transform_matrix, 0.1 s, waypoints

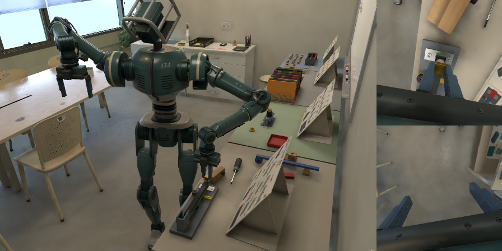R 390 -253 483, 0 0 -100, 0 100 0, 110. L 352 285 96, 1 -1 -100, 24 97 0, 19. Base. Camera 1439 435 925, -87 -18 -46, -19 98 -3
right matrix: -1.000 0.000 0.000 0.390 0.000 1.000 0.001 -0.253 0.000 0.001 -1.000 0.483; gripper: 0.110
left matrix: -0.970 0.244 0.013 0.352 0.244 0.970 -0.008 0.285 -0.014 -0.005 -1.000 0.096; gripper: 0.019
base: 0.000 0.000 0.000

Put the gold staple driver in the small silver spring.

left matrix: -0.971 0.238 0.010 0.354 0.238 0.971 -0.003 0.283 -0.011 0.000 -1.000 0.096; gripper: 0.012
